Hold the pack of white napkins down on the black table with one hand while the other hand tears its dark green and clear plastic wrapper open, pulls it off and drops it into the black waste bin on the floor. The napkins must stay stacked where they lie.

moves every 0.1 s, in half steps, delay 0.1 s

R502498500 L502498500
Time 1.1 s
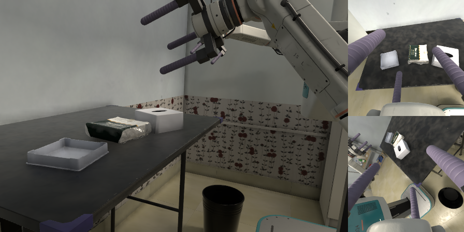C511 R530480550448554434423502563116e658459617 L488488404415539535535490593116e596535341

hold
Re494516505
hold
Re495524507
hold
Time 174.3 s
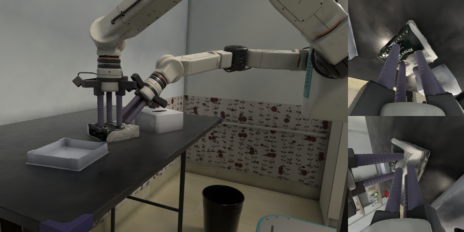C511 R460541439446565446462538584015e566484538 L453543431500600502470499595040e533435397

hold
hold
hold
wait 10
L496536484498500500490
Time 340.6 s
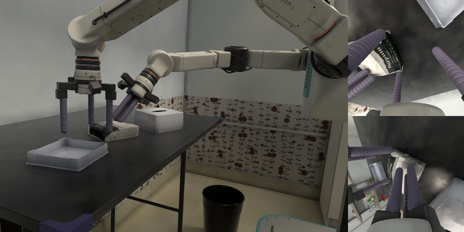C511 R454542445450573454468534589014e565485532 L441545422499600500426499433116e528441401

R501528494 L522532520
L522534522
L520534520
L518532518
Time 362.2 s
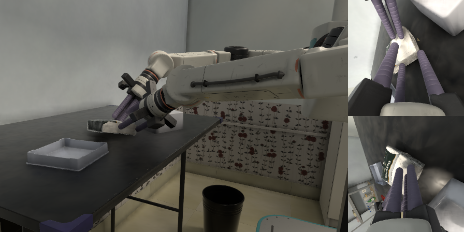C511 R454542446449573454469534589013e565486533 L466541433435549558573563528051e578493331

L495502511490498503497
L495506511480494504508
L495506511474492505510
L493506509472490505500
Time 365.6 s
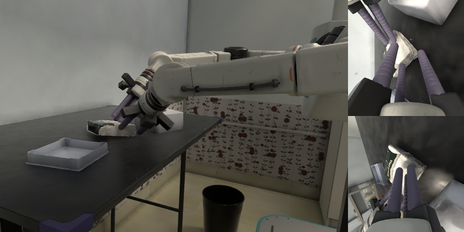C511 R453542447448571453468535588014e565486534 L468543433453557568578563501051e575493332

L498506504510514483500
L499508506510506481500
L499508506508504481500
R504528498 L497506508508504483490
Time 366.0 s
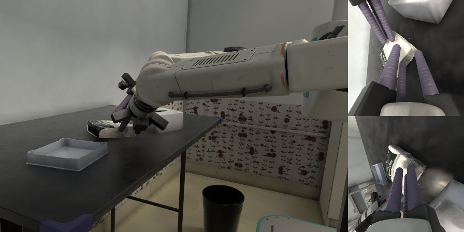C511 R453542447448571453468535588013e565486534 L467544431464557574584554500040e572492333

R504532498 L493508507508502483500
R506534497 L493508507505498487497
R506536497 L493508511501492494500
R504538498 L495510515502484496500
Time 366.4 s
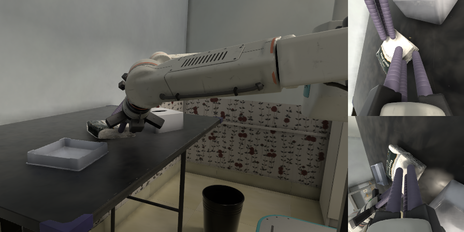C511 R453542447448571453468535588013e565486534 L465544431468557576589545504027e569490335

L494510517502478498500
L492508519500476498500
L492506523500476498500
R506538495 L492506525502480500497
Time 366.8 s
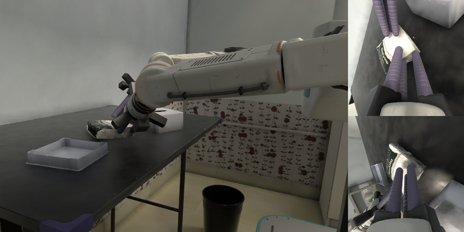C511 R453542447447571453468535588013e565487534 L464545432455557569588544520028e571491334

L494506525502486500500
L494506523502490500500
hold
hold
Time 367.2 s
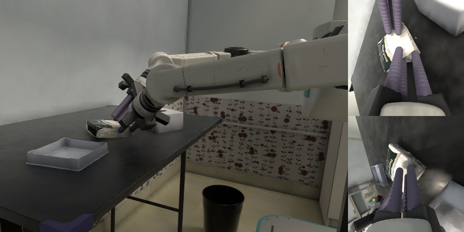C511 R453542448447571454469534588013e565486535 L463545433448557563585544530026e572491333

hold
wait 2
L494502517504502500503
L494500517504502498510
L492500517
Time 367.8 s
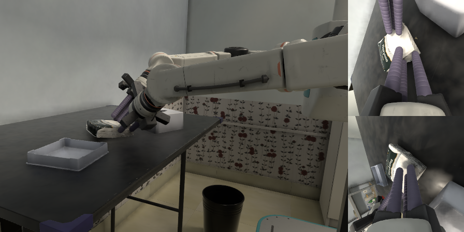C511 R453542448447571454469534589013e565486535 L463544433449558564585543530032e571491333

L490500517502504500510
L489500515
R509538491 L489500513502504502507
L489498513
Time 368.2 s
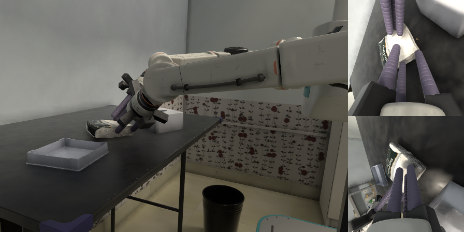C511 R453542448447571454469534589013e565486535 L462544433450558565586542528047e570490334

L489498513502502500507
L489498513
L489498513504502502503
L489498513
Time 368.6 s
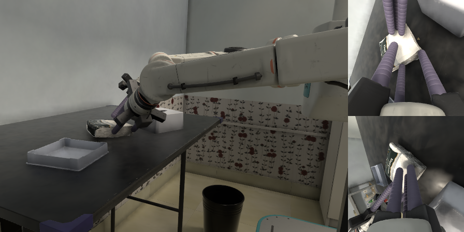C511 R453542448447571454469534588013e565486535 L461544433451558565587541528057e569490334

L489498513502502502500
L489498513
L491498513
R511538489
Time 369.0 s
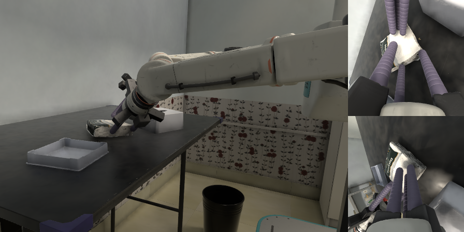C511 R453542448447571454469534589013e565486535 L460543433452558566587541527057e568489335

hold
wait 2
L500500504
L508500495
L511500489
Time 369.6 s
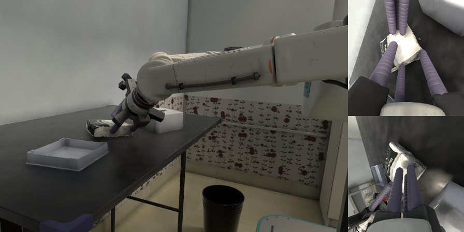C511 R453542448447571454469535588013e565486535 L461543432452558566587541527057e570490334

R509534491 L512502485504498500471
R507518493 L519508488504496498500
R507500491 L524510496504494498500
R507490493 L518506498
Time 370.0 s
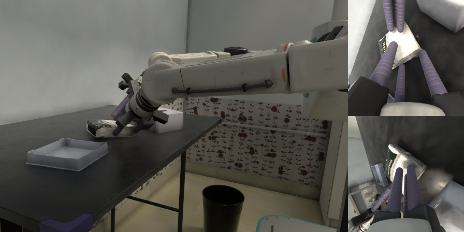C511 R453542447448572453469535588014e565485534 L464545430451557566587540529038e576494332

R506484499
R493486527504504496500 L504498504
R479494554507510493500
R474500563509512491500 L502498504500500498500
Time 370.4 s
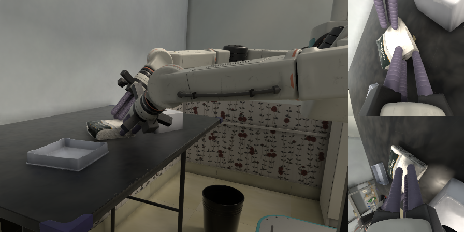C511 R451540450449574456472534590015e565483533 L466545430451557566586540531028e577494332

R476502557507512491500
R486502536 L504498500
R497500514502502498500 L504498500
hold
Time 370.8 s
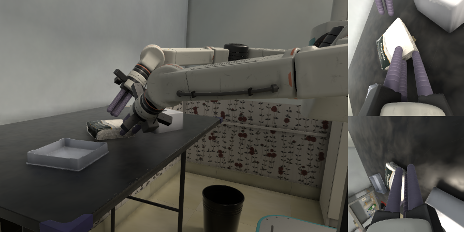C511 R447541460451578462479531593015e565483530 L466545430451557566587539531028e577494332

hold
hold
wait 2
R504500500 L504498502
hold
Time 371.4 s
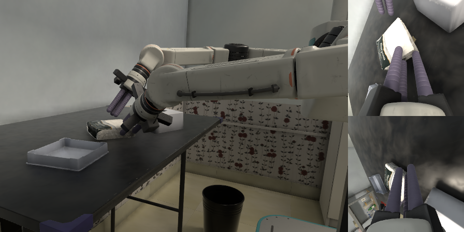C511 R447541460451579463479531593015e565483530 L466545430451557566587539531028e577494332

R504500502
hold
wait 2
R495502490500512502500
R486508483498520502500
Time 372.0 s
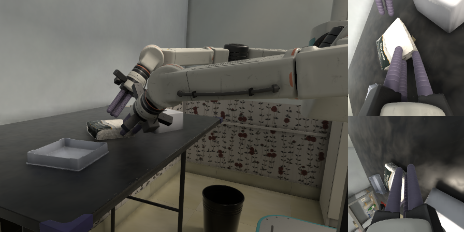C511 R446541460450579464481531593015e565483528 L466545430451557566587539531028e577494332

R492522483498514502500
R499532494
R506520495 L502498504502506498500
R509504493 L503500506504512496500
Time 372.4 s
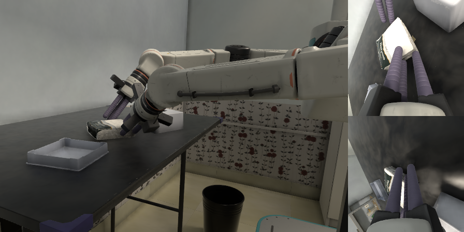C511 R444546457447578467488531594015e565486524 L466545430452557566587538530028e576494332

R511498493 L501498506
R511498493 L500496504
R512496495 L504498504
R512496497 L508498499
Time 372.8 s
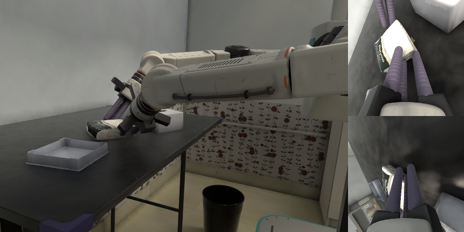C511 R446547455447578467488531594015e565485525 L466545431456557569589536527028e575493332

R516498494 L514498497
R519498494 L518496496
R521496494 L520496496
R521496494 L520496496
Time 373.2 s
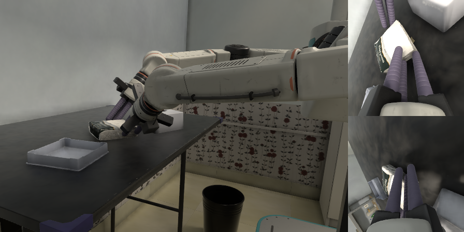C511 R448547454446578467488531594015e565484528 L468545430456557569589536527028e578495331

R519498494 L518498496
R516498494 L512498497
R513498493 L504498504500502500500
R511498491 L499498508500504500500
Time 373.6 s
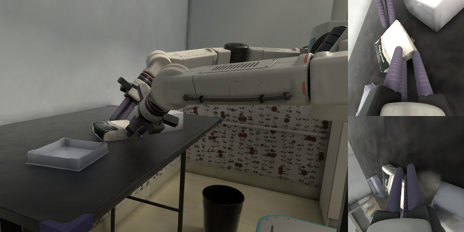C511 R451547453446578467488531594014e565482530 L471546429456557569589536527028e580496331

R511498489 L497496512500504500500
R514498484 L495496515500504500500
R516498480 L495496515500504502500
R518498476 L494496517502504502500
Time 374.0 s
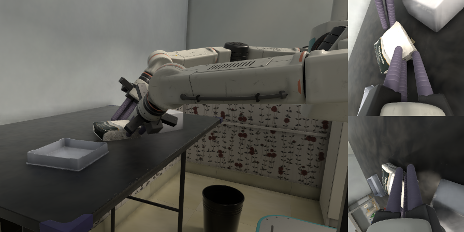C511 R452546452446578468489531595013e565481531 L470546430458558570590536524029e578495331

L496496517
hold
hold
hold
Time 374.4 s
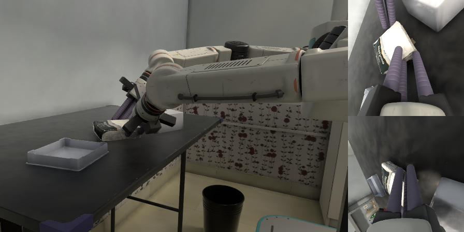C511 R453546452445578469489530595012e565481531 L470546430458558570590536524029e578495331

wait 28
R515504474 L498494518502506502503
R517504472 L496494521502510502508
L494494519502510504500
L494494519502508504507
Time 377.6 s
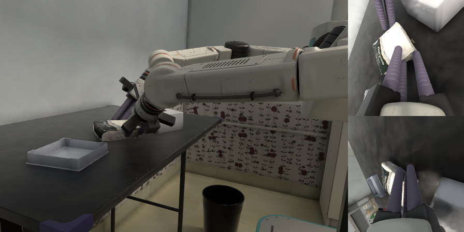C511 R453546452445578469489530595012e565481530 L469546430461559571591536521037e576494332

L494492519
R513502474 L496494519502506502505
L498494518
L498494518504508502505
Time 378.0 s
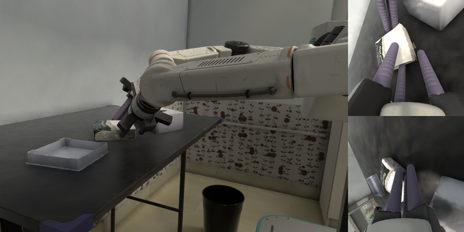C511 R453547451446578469489530595013e565481530 L467545430461559571591537519051e575493332

R511500475 L498494520504508504500
L500494518504506502505
L500494518502506502500
R510500477 L500494518502508502500
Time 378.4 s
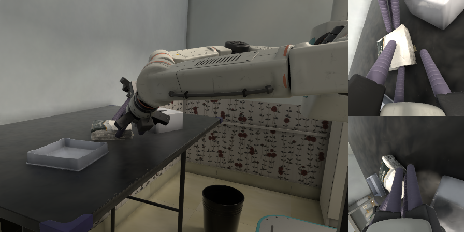C511 R453547451446578469489530595013e565481530 L466544430461558571591538519064e574493333

L500494520
L500494520
hold
hold
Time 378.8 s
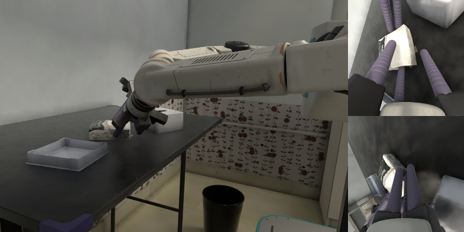C511 R453547450446578469489530595013e565481530 L465544430461559571590539518064e573492333

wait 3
R510500483 L508494517
R509500487 L509494513
L512494515
R509500485 L516494516504506500503
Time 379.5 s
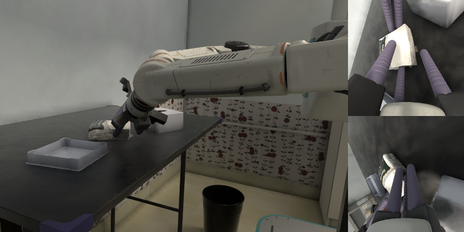C511 R453547451446578469489530595014e565481530 L465544429461559571590539517064e573493333

L520494518
R511498487 L522496520
L526496519
L528496521
